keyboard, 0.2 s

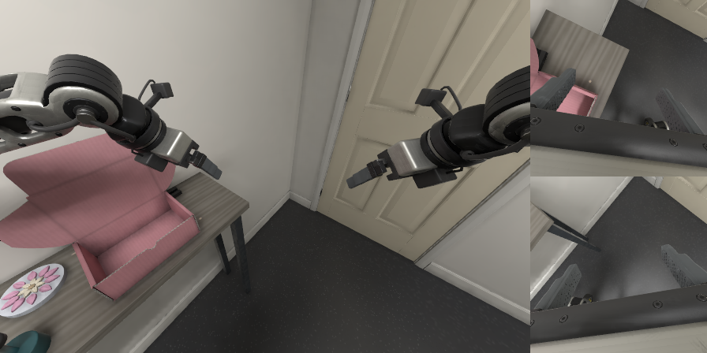R 234 231 282, -13 85 51, 97 0 25, 110. L -158 231 321, 23 85 48, 90 0 -44, 110. Base. Head 6 39. Camera 473, 0 63 78, 100 0 0

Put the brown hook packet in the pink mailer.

L> r1 B 0 0 4.7
